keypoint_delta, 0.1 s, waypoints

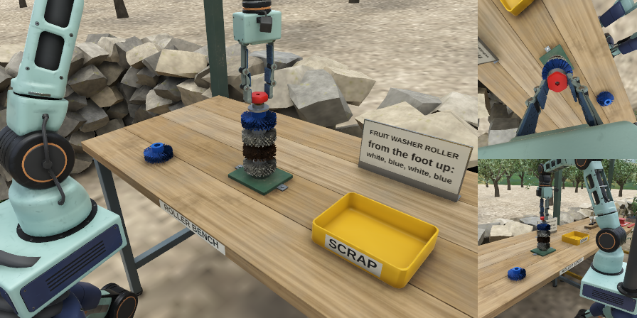R 34 271 842, -1 100 0, -90 0 -44, 45. Base. Camera 523, -2 48 88, 100 5 0

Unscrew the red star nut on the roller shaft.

R499500501486499503519499495 B500500500
